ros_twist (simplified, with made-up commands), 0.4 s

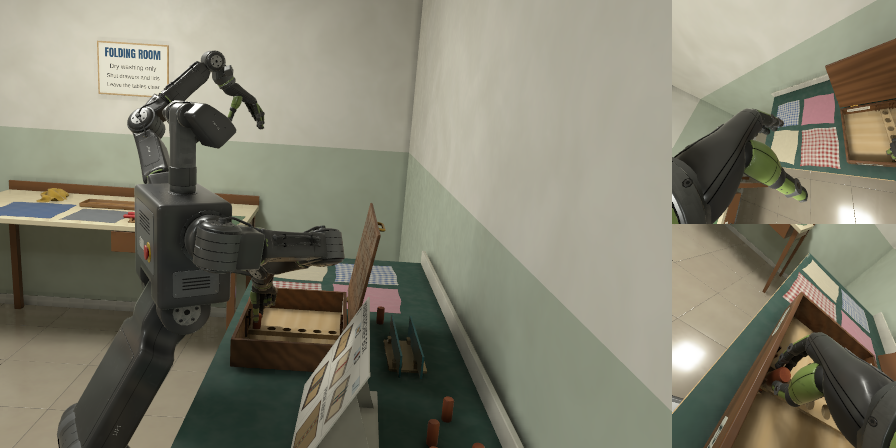R 311 226 65, -4 -2 -100, 48 88 -3, 17, tips 16 30 124, 24 62 125, 6 64 125, -10 43 56, -22 42 51. L 345 477 635, 0 0 -100, -100 0 0, 96, tips 15 12 123, 21 -106 124, 4 -106 125, -13 -107 122, -28 -104 102. Base. Camera -328 -1369 777, 48 85 -23, 88 -48 6

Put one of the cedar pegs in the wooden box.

right_twist: {linear: {x: -0.001, y: 0.000, z: -0.014}, angular: {x: 0.00, y: 0.00, z: 0.00}}
right_gripper: {position: 0.002}
right_thumb: {thumb_x: 0.000, thumb_y: 0.000, thumb_z: 0.000}
right_index: {index_x: 0.000, index_y: 0.000, index_z: 0.000}
right_middle: {middle_x: 0.000, middle_y: 0.000, middle_z: 0.000}
right_ring: {ring_x: 0.000, ring_y: 0.000, ring_z: 0.000}
right_little: {little_x: 0.000, little_y: 0.000, little_z: 0.000}
left_twist: {linear: {x: 0.000, y: 0.000, z: 0.000}, angular: {x: 0.00, y: 0.00, z: 0.00}}
left_gripper: {position: 0.096}
left_thumb: {thumb_x: 0.000, thumb_y: 0.000, thumb_z: 0.000}
left_index: {index_x: 0.000, index_y: 0.000, index_z: 0.000}
left_middle: {middle_x: 0.000, middle_y: 0.000, middle_z: 0.000}
left_ring: {ring_x: 0.000, ring_y: 0.000, ring_z: 0.000}
left_little: {little_x: 0.000, little_y: 0.000, little_z: 0.000}
cmd_vel: {linear: {x: 0.000, y: 0.000}, angular: {z: 0.000}}
